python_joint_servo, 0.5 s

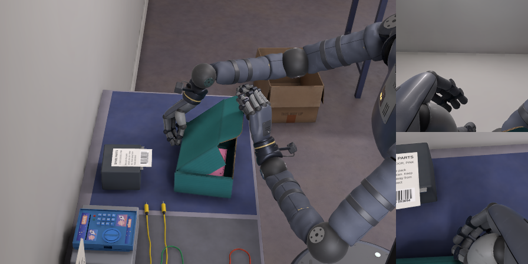R joints 54 16 -49 63 45 -71 67, 671 -80 62, -17 51 -84, 85 -36 -39, 1, tips 17 42 123, 21 58 125, 4 58 125, -12 58 122, -28 60 109. L joints 39 28 -79 99 -120 -56 145, 490 -60 272, 72 -67 18, 24 -1 -97, 31, tips 17 -28 123, 21 -73 126, 4 -73 125, -12 -74 121, -28 -75 109. Torso joints 658. Base. Camera 519 1294 1249, 5 -77 -64, -99 -11 5
right.servo_j([0.945, 0.288, -0.861, 1.099, 0.784, -1.242, 1.165])
right.gripper.move(0.001)
right.move_thumb(0.017, 0.042, 0.123)
right.move_index(0.021, 0.058, 0.125)
right.move_middle(0.004, 0.058, 0.125)
right.move_ring(-0.012, 0.058, 0.122)
right.move_little(-0.028, 0.060, 0.109)
left.servo_j([0.689, 0.486, -1.372, 1.725, -2.102, -0.978, 2.526])
left.gripper.move(0.031)
left.move_thumb(0.017, -0.028, 0.123)
left.move_index(0.021, -0.073, 0.126)
left.move_middle(0.004, -0.073, 0.125)
left.move_ring(-0.012, -0.074, 0.121)
left.move_little(-0.028, -0.075, 0.109)
torso.move(0.658)
base.move(0.000, 0.000, 0.000)

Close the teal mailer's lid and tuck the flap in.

right.servo_j([0.939, 0.291, -0.863, 1.114, 0.781, -1.244, 1.174])
right.gripper.move(0.014)
right.move_thumb(0.012, 0.029, 0.126)
left.servo_j([0.653, 0.454, -1.419, 1.597, -2.128, -1.052, 2.602])
left.gripper.move(0.047)
left.move_thumb(0.013, -0.011, 0.125)
left.move_index(0.021, -0.072, 0.125)
left.move_little(-0.028, -0.076, 0.109)
